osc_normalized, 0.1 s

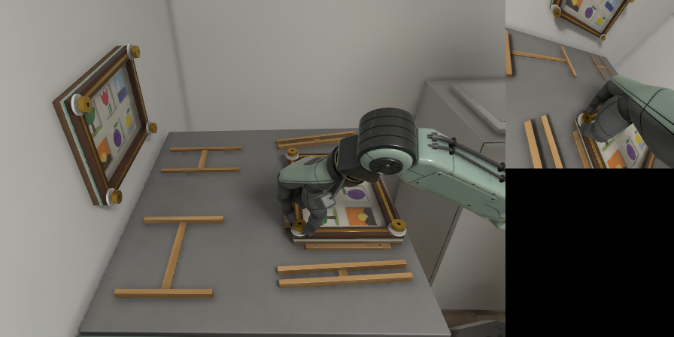R 506 392 835, 3 -1 -100, 100 -6 3, 13, tips 18 33 149, 21 77 150, 8 54 83, -14 50 74. Base. Camera 186 765 1306, 63 -52 -58, -66 -75 -4

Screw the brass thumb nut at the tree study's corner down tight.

[0.000, 0.000, 0.000, 0.000, 0.000, 0.000, 0.72, -0.025, 0.006, 0.002, 0.027, -0.005, 0.002, 0.000, 0.000, 0.000, 0.000, 0.000, 0.000, 0.000, 0.000, 0.000]
